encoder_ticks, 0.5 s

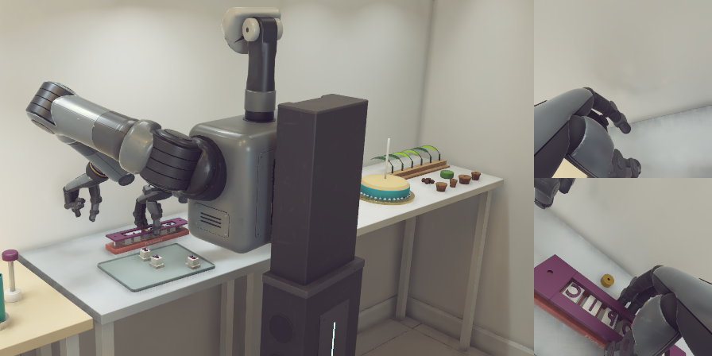R joints 35 53 -59 117 20 -77 79, 552 -139 45, 0 0 -100, 99 -14 0, 47, tips 16 15 123, 26 79 125, 6 79 125, -14 43 56. L joints 101 37 -114 100 59 -62 117, 630 23 105, 1 0 -100, -95 -31 -1, 20, tips 17 -21 124, 26 -72 125, 6 -43 75, -13 -40 66. Torso joints 620. Base. Camera -837 1081 763, 60 -75 -29, -77 -63 4
2445,2646,1376,3382,2272,1169,2944,47,16,15,123,26,79,125,6,79,125,-14,43,56,3199,2469,752,3181,2720,1346,3376,20,17,-21,124,26,-72,125,6,-43,75,-13,-40,66,620,0,0,2048

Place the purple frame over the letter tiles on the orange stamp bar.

2413,2649,1350,3391,2140,1193,2990,32,18,30,121,25,71,124,6,70,123,-13,42,57,3199,2469,752,3181,2720,1346,3376,20,17,-21,123,26,-71,125,6,-44,74,-13,-40,67,620,0,0,2048
